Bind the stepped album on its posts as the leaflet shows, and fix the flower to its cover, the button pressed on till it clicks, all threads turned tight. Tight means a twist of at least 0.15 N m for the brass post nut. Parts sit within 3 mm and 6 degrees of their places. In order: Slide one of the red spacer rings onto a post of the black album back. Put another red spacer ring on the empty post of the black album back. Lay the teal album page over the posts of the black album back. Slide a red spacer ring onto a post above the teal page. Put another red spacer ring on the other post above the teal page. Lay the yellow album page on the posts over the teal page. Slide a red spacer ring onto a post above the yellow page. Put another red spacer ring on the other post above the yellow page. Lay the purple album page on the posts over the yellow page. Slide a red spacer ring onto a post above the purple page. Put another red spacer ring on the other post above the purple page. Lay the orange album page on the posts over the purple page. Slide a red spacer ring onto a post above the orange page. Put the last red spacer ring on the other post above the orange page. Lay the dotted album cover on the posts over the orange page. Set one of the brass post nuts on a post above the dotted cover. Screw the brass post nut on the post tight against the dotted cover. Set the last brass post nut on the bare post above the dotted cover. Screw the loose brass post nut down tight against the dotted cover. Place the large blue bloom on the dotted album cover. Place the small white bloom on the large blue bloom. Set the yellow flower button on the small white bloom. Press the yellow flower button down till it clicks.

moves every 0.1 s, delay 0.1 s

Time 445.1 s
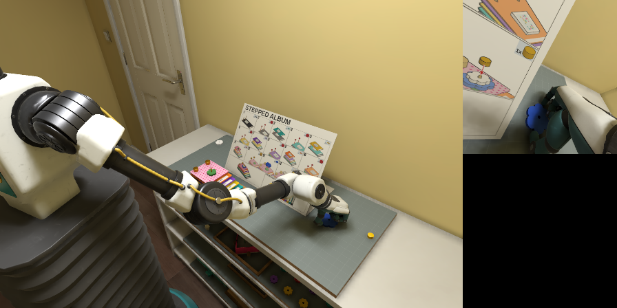C534 R565693414500600500593500536037t515511613i515582614m506544574r490540566l479539560e471623371

hold
R498502500t501504496i501495494
R498504500t501506494
R498505500
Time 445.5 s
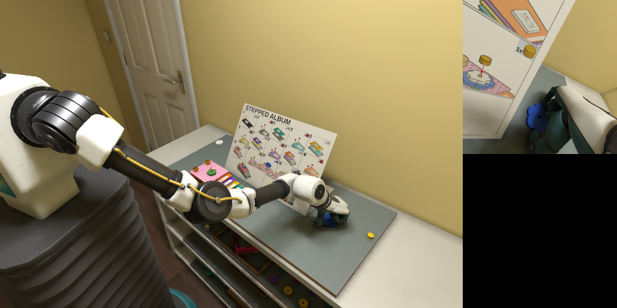C534 R565694414500600500593500536032t516514609i516579609m506544574r490540566l479539560e471623372

R499503500501500500500t499500501i499500500
Rt499501503i500497501m500500499r500500499l500500499
Rt499504503i500494501m500500497r500500497l501500497
Rt500506501i501493499
